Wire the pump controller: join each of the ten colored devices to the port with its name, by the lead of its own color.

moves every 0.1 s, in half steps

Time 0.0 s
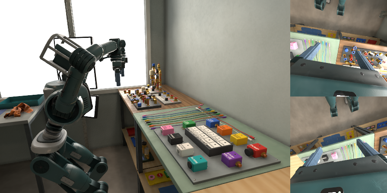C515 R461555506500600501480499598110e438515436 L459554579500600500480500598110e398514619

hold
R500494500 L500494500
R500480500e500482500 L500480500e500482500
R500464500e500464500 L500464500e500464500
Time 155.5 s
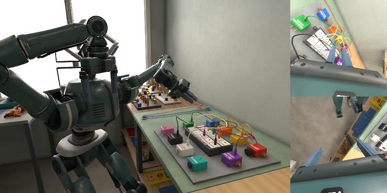C515 R465544395501600500555499583110e399512365 L566574476578562506556434450019e535530543

L575508617446452498500e475590621
L571510621446450498500e463596615
L569510625444448498500e452594598
L565506623444448496500e444582582
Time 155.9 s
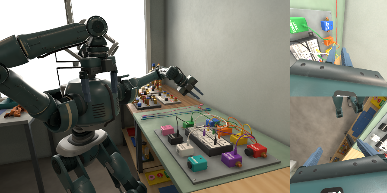C515 R464544395501600500555499583110e399512365 L581576503576564508564423505019e527550568

L567508625444446496500
L567510623444446496500
L567512621446446496500
L567520621446448494500
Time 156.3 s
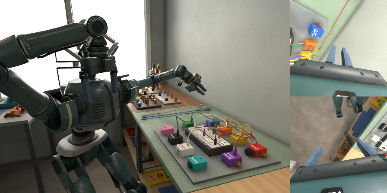C515 R464544395501600500555499583110e399512365 L594578527574566511551433554019e515565580

L567530621448448494500
L565542619450450494500
L561552613452452492500e480526509
L559558613454452492500e486524505
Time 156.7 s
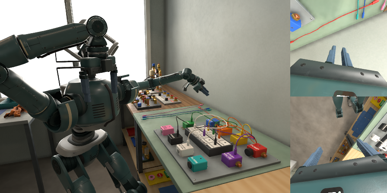C515 R464544395501600500555499583110e399512365 L608587553572568514520460590019e509573584

L557562611458456492500e494514502
L557566609462460494500e502500498
L555568608464462494500
L548562590472470493500
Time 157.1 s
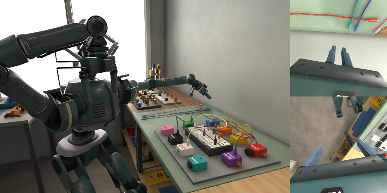C515 R464544395501600500555499583110e399511365 L622604581570569516485492599019e509573584

L539558570482480495500e522468491
L526546543492490498500e520470489
L515538521
L508524504
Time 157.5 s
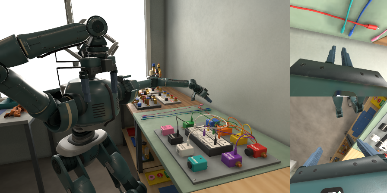C515 R464544395501600500555499583110e399511365 L626614590570569517478498598019e513568582

L504512500
L502504498
hold
L500500498
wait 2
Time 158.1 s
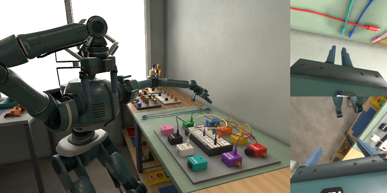C515 R464544395500600500555499583110e399511365 L627615590570569517478498598019e514568581

L500510502498500496500
L500526504498498494500
L498542506500496490500
L498552504503496486500
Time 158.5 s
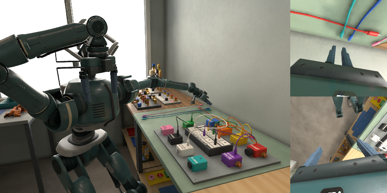C515 R464544395501600500555499583110e399511365 L627619590572567517477499597019e513568582

L498550502503498488500
L500540500
L500526500
L500518500
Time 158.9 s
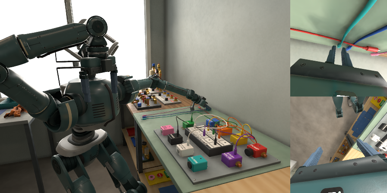C515 R464544395501600500555499583110e399511365 L626629591576562519476500597019e515568581

L500510500
L500504500
L500502500
hold
hold
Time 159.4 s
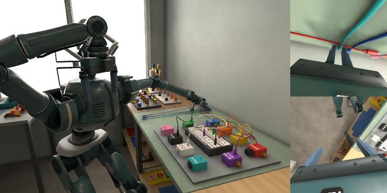C515 R464544395501600500555499583110e399511365 L626631591576562519476500597019e515567580

hold
hold
L500498500
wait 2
L502500500498500500481
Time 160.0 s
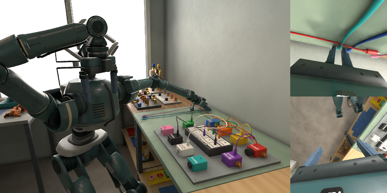C515 R464544395501600500555499583110e399511365 L626631591576562519476500597019e515567580

hold
hold
hold
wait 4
L498502500
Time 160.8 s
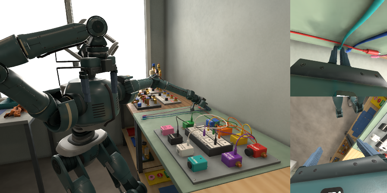C515 R464544395501600500555499583110e399511365 L626631591576562518476501597010e515567580

hold
hold
L497492486
L493476470502502502500
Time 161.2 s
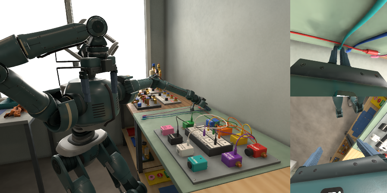C515 R464544395501600500555499583110e399511365 L626630590576562519476500597010e515568581

L492454450508506502500
L487436433518514507500e483500513
L486418417530522511500
L484412405539530516500
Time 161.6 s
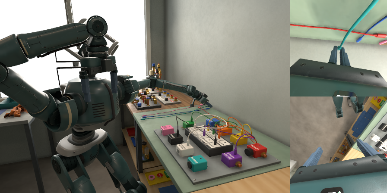C515 R464544395500600500555499583110e399511365 L623616575575563519487486598010e511568583

L482412399545536518500
L480414395549540520500
L479426389551542522500
L477440381553544524500
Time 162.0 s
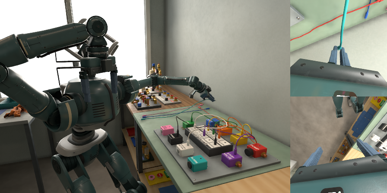C515 R464544395500600500555500583110e399511365 L619598553572566522519452586010e516564580

L475458375555548524500
L473472373555550524500
L471484373553550526500
L469490371553552528500
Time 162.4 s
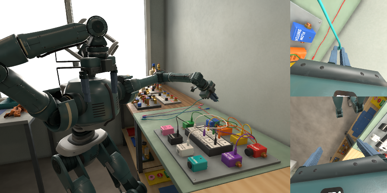C515 R464544395500600500555500583110e399511365 L613590525567570524556431546010e528557568

L469492371555554528500e554454418
L469492371553554528500e550450406
L469490371551554528500e544454398
L467490371549556528500e537458391
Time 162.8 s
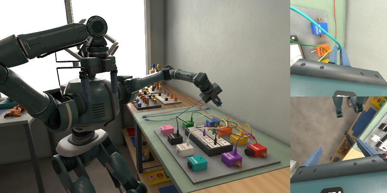C515 R464544395500600500555500583110e399511365 L606588496562574527578438490010e539547548

L467490371547556528500
L468490369545554528500
L468492367543552528500
L469496371539550526500e502482370
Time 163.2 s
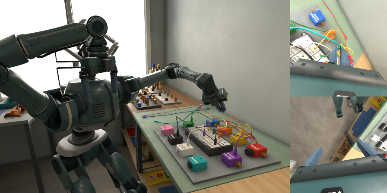C515 R464544395500600500555500583110e399511365 L600587471558577529575464445010e544540521

L471526379535546524500e495498378
L474558395531542521500
L485578435523532517500
L495582474514522511500
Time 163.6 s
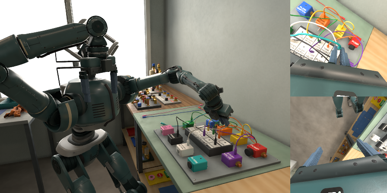C515 R464544395501600500555499583110e399511365 L594597445553579531555497416010e543544499

L500566496506510504500
L500546500
L500524500500500500500
L500510500
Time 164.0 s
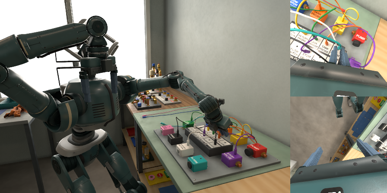C515 R464544395500600500555499583110e399511365 L594608444553579531551500414010e544549497

L500504502
hold
hold
hold
L502508500
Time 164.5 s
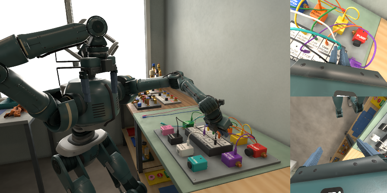C515 R464544395501600500555499583110e399511365 L594608445553579531551500414010e544550498

L502516500
L502518500
L502516500
L500516500
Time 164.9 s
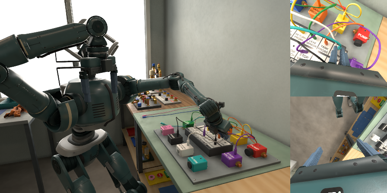C515 R464544395500600500555499583110e399511365 L595611445553579531551500414010e544552497

L500516500e498498496
L500514500e498498496
L500510500e500504498
L500514500
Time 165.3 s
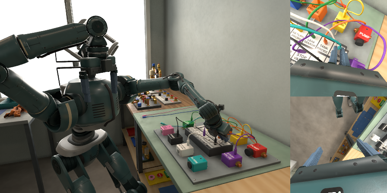C515 R464544395501600500555499583110e399511365 L595615445553579531551500414010e544552496

L500516500
L500516500
hold
hold
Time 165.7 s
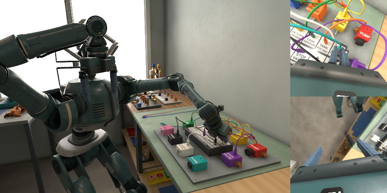C515 R464544395501600500555499583110e399511365 L594615445553579531551500414010e544552496

L500518500
L500522500
L500526500
L502528500
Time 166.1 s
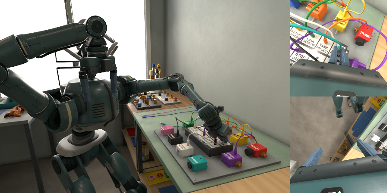C515 R464544395501600500555499583110e399511365 L594616445554578531551500414010e544553496

L500524500
hold
hold
L500510500500500502500
L500498500
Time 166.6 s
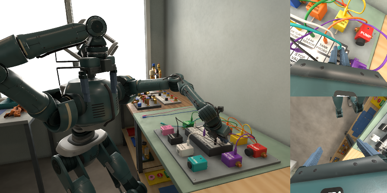C515 R464544395501600500555499583110e399512365 L594616445554578532551500414010e544553496

L500496500500500500500
hold
hold
hold
L500496500500500498510
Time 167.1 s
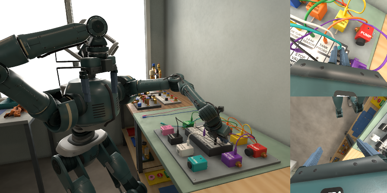C515 R465544395500600500555499583110e399511365 L594616445553579532551500414010e544553496

L500496500500500498509
hold
hold
L498498500
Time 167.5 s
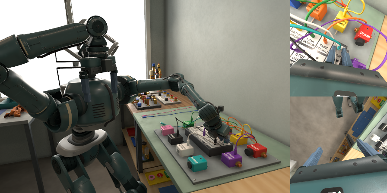C515 R464544395500600500555499583110e399511365 L595616444554578532551500414020e544553496

L490486494
L482470489
L479442487502502502500
L476414489502504502500
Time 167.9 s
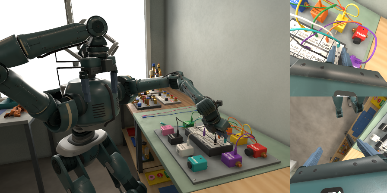C515 R465544395500600500555499583110e399511365 L591606442554578532550501413019e544549496

L482390499506510504500e488440509
L488376511510516508500e485434519
L476384535512518511500e490440542
L458404556511520512500e493448566
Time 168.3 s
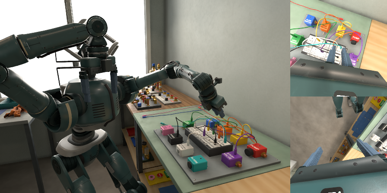C515 R464544395500600500555499583110e399511365 L586581447553579530539509408019e541536501

L435442577513522515500e492454588
L416482593513522517500e490462602
L410508596511524518500e486472605
L408520598511524522500e480480605
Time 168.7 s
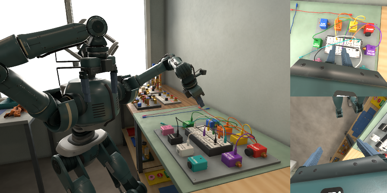C515 R464544395500600500555499583110e399511365 L567577467548583528519521404019e539527523

L408524596511526526500e480498603
L404524598509526528500e482520605
L406524598505528532500e479538609
L410528600502528536500e473554615
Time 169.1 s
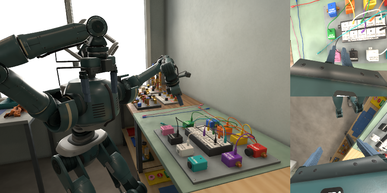C515 R464544395500600500555499583110e399511365 L547581488535591523493527404019e534531547

L426540603498528538500e465578619
L441554608496530540500
L461568606492526540500
L476580605490524540500
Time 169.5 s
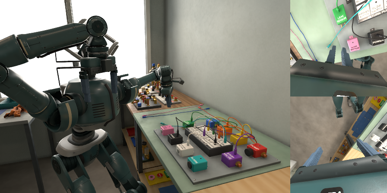C515 R464544395501600500555499583110e399511365 L536592508515598515469519407019e523553573

L480588601490520536500
L478590593489518530500e389608563
L471582573491514522500e398562544
L468570553495508514500e412522534
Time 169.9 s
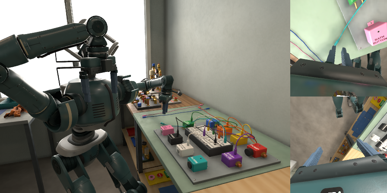C515 R464544395500600500555499583110e399511365 L530612529493600505453501412019e501576588

L475554529e443496520
L485540513e467484513
L496524506e488486503
L500510502e496492502
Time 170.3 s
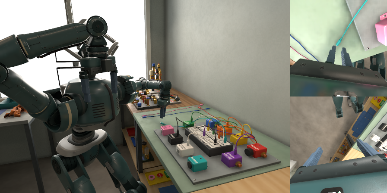C515 R464544395500600500555499583110e399511365 L527619532492600506452501412019e492574591

L500504500
hold
L500500500500500502500
hold
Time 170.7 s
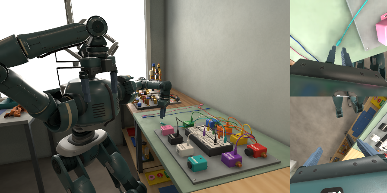C515 R464544395500600500555499583110e399511365 L527620532491599506452501412019e492574591

hold
L498506500508502510504
L496512500515506521500
L498514500523510533500
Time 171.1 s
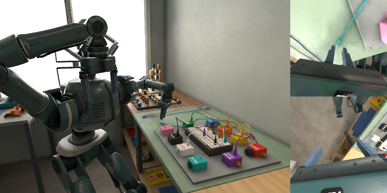C515 R464544395501600500555499583110e399511365 L527621532480597514449502414023e497571589

L498516500526514543500
L498518500528514547500
L500518500526512543500
L500524500517508527500
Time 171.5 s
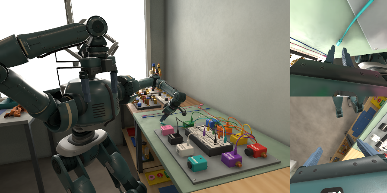C515 R465544395501600500555499583110e399511365 L527626532453581535441500419023e518565579

L500530500507502512500
L500526502
L500518500
L500510498
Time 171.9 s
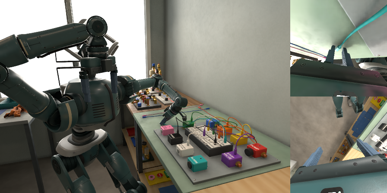C515 R464544395501600500555499583110e399511365 L526630532450579536441500420023e521565576

L500504500
hold
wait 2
L500502500500500500477
hold
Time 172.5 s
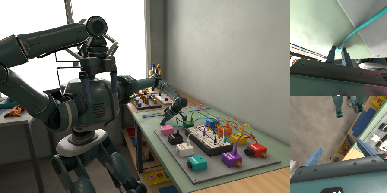C515 R464544395501600500555499583110e399511365 L526631532451579536441500420016e521565576

hold
hold
hold
hold
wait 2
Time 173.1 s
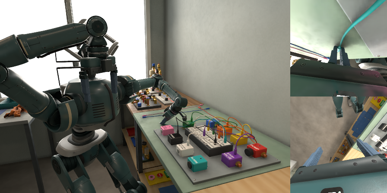C515 R464544395501600500555499583110e399511365 L526631532451579536441500420010e521565576

L500486496
L503466488
L505438478502498494500
L507420470507498488500
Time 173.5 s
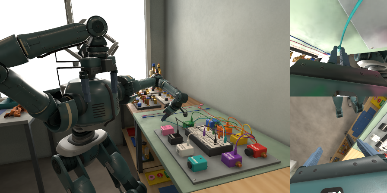C515 R464544395500600500555499583110e399511365 L527621529453580537441503419010e522564575

Re502500500 L505432476507496488500e512480489
L505450482504496490500e509474488
L505458486504496490500e507468488
L503462488506496490500e506464490
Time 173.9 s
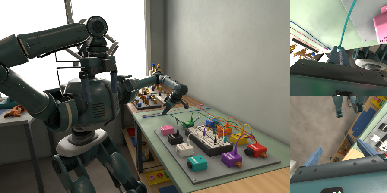C515 R464544395500600500555500583110e399511365 L528611525458582538444510418010e524559573

L503462488504496490500e507466486
L503462486504496490500e504464490
L507442474507492482500e511446474
L512410452511488470500e516418457
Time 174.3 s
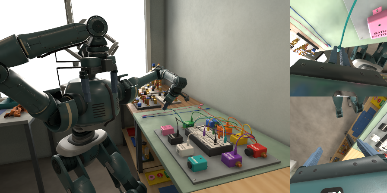C515 R465544395500600500555500583110e399511365 L529601521465584540449519416010e526550569

L517402429512484460500e517394433
L520416407512482456500
L525442389510482456500
L529468377508482454500
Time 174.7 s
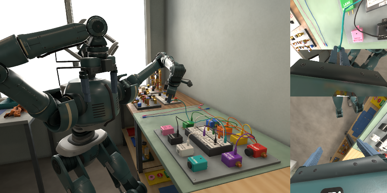C515 R464544395500600500555500583110e399511365 L534582501487588545469540414010e530526550

L532482371504480450500e504426364
L532488369502480448500e492438360
L532492369498480448500e484456361
L534494369494480448500e478472367
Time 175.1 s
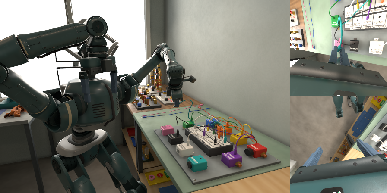C515 R464544395500600500555500583110e399511365 L542579469517586548505548412010e528513519

L536492367492482448500e470484367
L534492369490484450500e465498372
L534492369488484451500e461510376
L536492369486484453500e457524378
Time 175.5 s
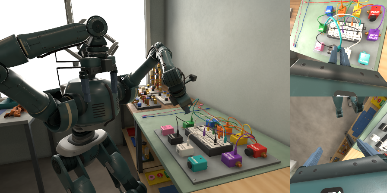C515 R464544395500600500555500583110e399511365 L548577444539580546530537412010e521511490

L537506373486486453500e459542382
L535528377486490455500e471566391
L530564405484492461500e499586418
L522600443483494465500e522592449
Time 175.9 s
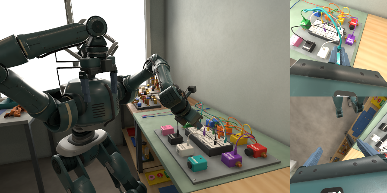C515 R464544395501600500555499583110e399511365 L555586417561567542548512413010e515525467

L517610475487494473500e525582469
L510600490491496482500e527574483
L506576500494498490500e524558493
L504552504498500496500
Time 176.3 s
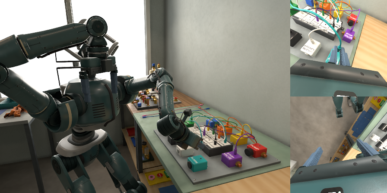C515 R465544395501600500555499583110e399511365 L557605415568562540551500414010e520541462

L502530502
L500516500
L500508500
hold
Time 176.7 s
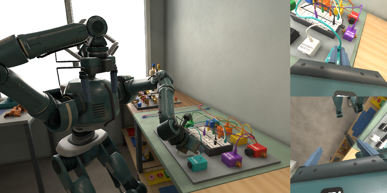C515 R464544395501600500555499583110e399511365 L557608415568562540551500414010e521544461

hold
hold
hold
hold
